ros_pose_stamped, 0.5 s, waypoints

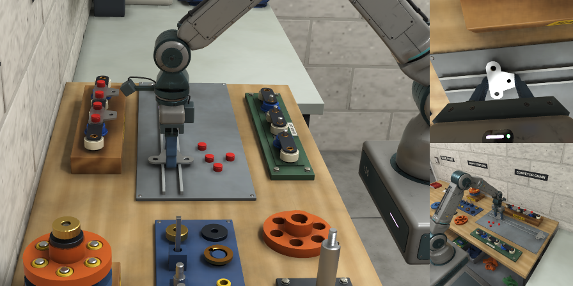R 595 -53 18, 0 -1 -100, 0 -100 1, 56. Base. Camera 643 1260 698, -9 -89 -44, -100 8 5
pose: {position: {x: 0.5954, y: -0.0527, z: 0.0176}, orientation: {x: 1.000, y: 0.000, z: -0.002, w: 0.003}}
gripper: {position: 0.0565}
base: {forward: 0.0000, left: 0.0000, turn_left: 0.000}

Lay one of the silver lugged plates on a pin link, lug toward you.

pose: {position: {x: 0.5726, y: -0.0607, z: 0.0348}, orientation: {x: 0.997, y: -0.075, z: -0.002, w: 0.003}}
gripper: {position: 0.0465}
base: {forward: -0.0002, left: 0.0000, turn_left: 0.000}
